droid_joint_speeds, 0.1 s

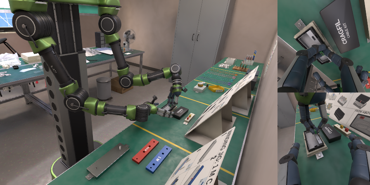R joints -34 17 70 77 -75 13, 497 273 61, 35 88 -31, 93 -37 0, 126, tips 0 -75 146, 12 74 147, -12 74 147. L joints 29 12 101 39 -99 127, 504 371 51, -9 -10 -99, 79 -62 -1, 0, tips 0 6 145, 12 -3 145, -12 -9 146. Torso joints 591. Base. Camera 902 -555 596, -54 73 -43, 79 61 5

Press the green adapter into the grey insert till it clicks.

[0.00, 0.00, 0.00, 0.00, 0.00, 0.00, 0.00, 0.000, 0.000, 0.000, 0.000, 0.000, 0.000, 0.000, 0.000, 0.000, 0.00, -0.01, -0.01, 0.00, 0.02, -0.01, 1.00, 0.000, 0.000, 0.000, 0.000, 0.000, 0.000, 0.000, 0.000, 0.000, 0.000, 0.000, 0.000, 0.00]
